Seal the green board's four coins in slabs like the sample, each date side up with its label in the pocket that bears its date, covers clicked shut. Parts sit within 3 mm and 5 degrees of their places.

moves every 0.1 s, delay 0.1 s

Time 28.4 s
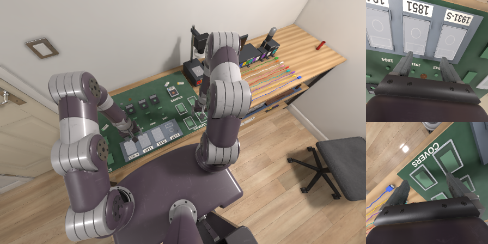C563 R528694361500600500400500500094e527568346 L422698326500600500411501454070e425572311 E473563

L441499487
L442499487
L441500488
L441500488
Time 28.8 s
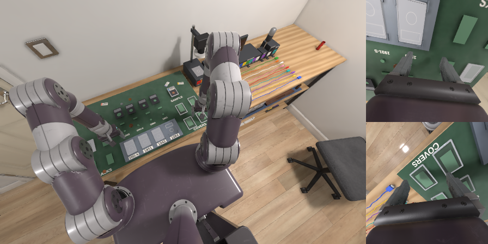C563 R528694361500600500400500500094e528568346 L393698321501600501411501454070e406573304 E473563

L441500487
L442502487
L444503488
L453505490
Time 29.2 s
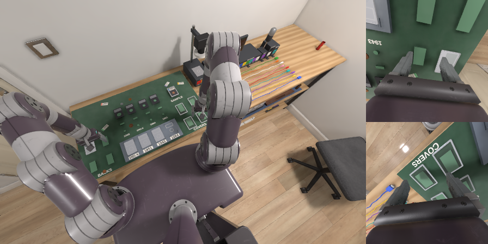C563 R528694361500600500400500500094e528568346 L371699316501600501411501454070e391578295 E473563

L464506492
L476506495
L486505497
L494503499
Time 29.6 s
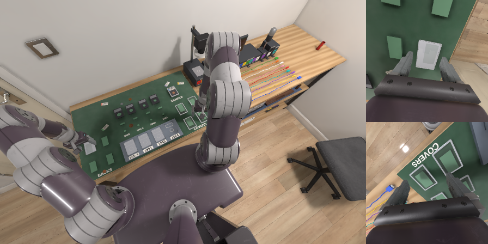C563 R528694361500600500400500500094e528568346 L360702314501600500411501454070e385583292 E473563

L499501499
hold
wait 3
L501499500
hold
